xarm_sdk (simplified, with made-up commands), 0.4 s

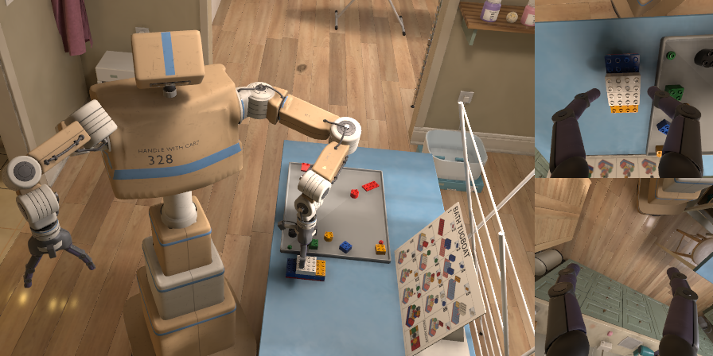R 406 -394 368, 0 0 -100, 0 100 0, 126, tips 0 -74 146, 0 74 147. L 352 312 84, 1 1 -100, -88 48 0, 70, tips 0 44 146, 0 -43 147. Base. Camera 1354 -312 1431, -68 33 -66, 40 92 5
right.set_servo_cartesian([406.2, -394.0, 367.6, -180.0, 0.0, -180.0])
right.set_gripper_position(850)
right.move_thumb(0.0, -74.4, 146.1)
right.move_index(0.0, 73.7, 146.7)
left.set_servo_cartesian([351.7, 311.8, 84.2, -179.9, 0.4, -118.5])
left.set_gripper_position(474)
left.move_thumb(0.0, 43.5, 146.2)
left.move_index(0.0, -43.4, 146.8)
base.move(0.0, 0.0, 0.0)

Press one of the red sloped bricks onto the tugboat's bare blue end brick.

right.set_servo_cartesian([406.3, -394.0, 367.5, -180.0, 0.0, -180.0])
right.move_index(0.0, 73.6, 146.8)
left.set_servo_cartesian([352.0, 311.6, 87.2, -180.0, 0.4, -118.5])
left.set_gripper_position(509)
left.move_thumb(0.0, 49.0, 147.3)
left.move_index(0.0, -48.3, 147.8)
